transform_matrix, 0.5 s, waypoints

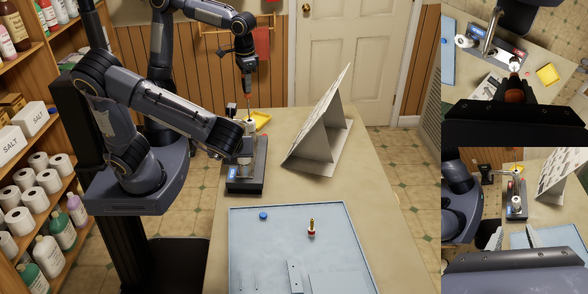R 391 -250 284, -1 71 -71, 100 1 0, 48. L 411 144 294, 0 0 -100, -30 95 0, 29. Base. Camera 488 -1055 867, -13 81 -57, 99 10 -10
right matrix: -0.001 1.000 -0.007 0.391 0.709 0.006 0.706 -0.250 0.706 -0.004 -0.709 0.284; gripper: 0.048
left matrix: -0.954 -0.298 0.000 0.411 -0.298 0.954 0.000 0.144 0.000 0.000 -1.000 0.294; gripper: 0.029
base: 0.000 0.000 0.000

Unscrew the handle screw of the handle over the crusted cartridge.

right matrix: -0.001 1.000 -0.007 0.391 0.708 0.006 0.706 -0.250 0.706 -0.004 -0.708 0.284
left matrix: -0.062 -0.998 0.005 0.411 -0.998 0.062 0.000 0.142 0.000 -0.005 -1.000 0.291; gripper: 0.000
